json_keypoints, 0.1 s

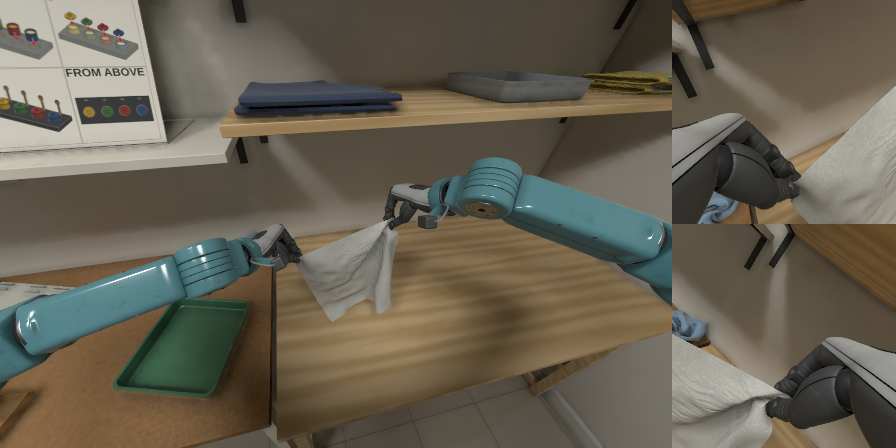R 521 -227 314, 23 16 -96, 95 18 26, 0, tips 17 43 125, 22 51 126, 7 46 124. L 519 -4 256, 16 -49 -85, -97 8 -23, 0, tips 12 -41 124, 21 -45 124, 4 -47 125. Base. Head -12 38. Camera 147 -18 632, 77 -16 -62, -21 -98 0
{"right": {"points": [492.7, -245.9, 429.6, 511.0, -228.8, 311.8, 530.0, -225.2, 317.0], "thumb": [17.4, 42.5, 124.5], "index": [22.3, 51.3, 126.0], "middle": [7.2, 45.9, 124.2]}, "left": {"points": [499.8, 55.1, 358.6, 509.6, -3.3, 253.8, 529.0, -4.9, 258.4], "thumb": [12.1, -40.8, 124.2], "index": [21.0, -45.4, 124.0], "middle": [4.0, -46.9, 124.9]}, "base": [0.0, 0.0, 0.000], "head": [-0.209, 0.664]}

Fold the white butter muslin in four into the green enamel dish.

{"right": {"points": [487.6, -249.6, 431.4, 505.1, -230.4, 313.8, 524.7, -226.8, 319.1], "thumb": [18.6, 72.2, 109.7], "index": [18.2, 28.5, 114.7], "middle": [5.4, 38.5, 119.7]}, "left": {"points": [494.2, 52.9, 369.8, 504.6, -2.8, 263.6, 523.9, -4.5, 268.2], "thumb": [18.9, -71.0, 109.5], "index": [18.5, -28.3, 115.2], "middle": [5.1, -36.8, 119.1]}, "head": [-0.212, 0.664]}
